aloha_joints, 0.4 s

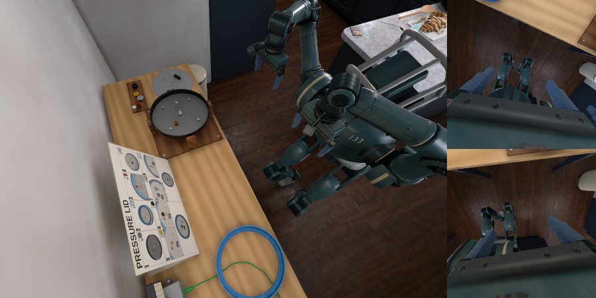R joints 14 137 21 106 -34 105 -153, 272 -316 296, 0 0 -100, 0 -100 0, 110. L joints 155 4 -115 69 -24 102 -123, 353 -4 337, 0 0 -100, 0 -100 0, 110. Torso joints 259. Base. Camera 769 144 901, -27 -39 -88, -86 52 3
[2.714, 0.072, -2.013, 1.205, -0.425, 1.785, -2.152, 1.00, 0.247, 2.383, 0.367, 1.854, -0.586, 1.826, -2.665, 1.00, 0.259, 0.000, 0.000, 0.000]

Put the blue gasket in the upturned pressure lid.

[2.715, 0.072, -2.013, 1.206, -0.424, 1.785, -2.151, 1.00, 0.249, 2.383, 0.367, 1.855, -0.585, 1.826, -2.665, 1.00, 0.259, 0.027, -0.058, 0.049]
